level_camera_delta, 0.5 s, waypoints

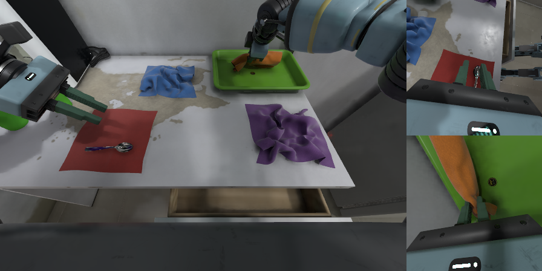R 186 315 573, 0 85 53, -12 53 -84, 13. L -239 248 219, 70 71 0, 1 0 -100, 26. Base. Head 0 57. Camera 495, 0 84 54, 100 0 0

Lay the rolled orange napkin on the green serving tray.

R500514483495500500497 B500500500 E499499
